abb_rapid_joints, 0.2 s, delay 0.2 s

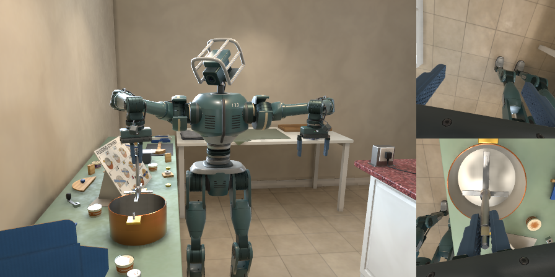R joints 119 54 -116 78 -73 93 6, 510 -383 297, -2 0 -100, 25 -97 -1, 14. L joints 135 82 -125 120 100 -96 37, 352 372 263, -1 0 -100, 0 -100 0, 110. Torso joints 489. Base. Camera 1751 -249 654, -97 10 -22, 11 99 1
T_ROB_R: MoveAbsJ [118.7,54.2,-115.5,78.2,-73.3,92.7,6.0], vmax, fine, tool0;
T_ROB_R: g_MoveTo 13.5;
T_ROB_L: MoveAbsJ [135.2,81.7,-125.3,119.7,100.0,-95.7,36.5], vmax, fine, tool0;
T_ROB_L: g_MoveTo 110.0;
Set_torso [489.4];
Set_base [0.0,0.0,0.0];

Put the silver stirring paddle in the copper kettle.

T_ROB_R: MoveAbsJ [112.0,55.5,-118.1,80.0,-75.8,83.7,6.0], vmax, fine, tool0;
T_ROB_R: g_MoveTo 0.0;
T_ROB_L: MoveAbsJ [135.1,81.8,-125.3,119.7,99.9,-95.7,36.5], vmax, fine, tool0;
Set_base [-0.3,0.0,0.0];
